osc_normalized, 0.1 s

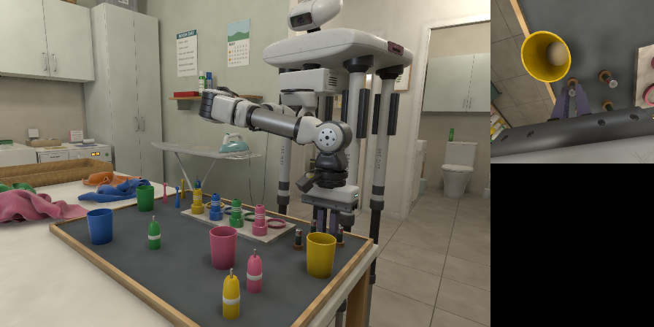R 554 345 63, 0 1 -100, 15 -99 -1, 13. Base. Camera 1090 669 333, -65 -74 -17, -75 66 2

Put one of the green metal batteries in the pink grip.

[0.000, 0.000, 0.000, 0.000, 0.000, 0.000, 0.83, 0.000, 0.000, 0.000]
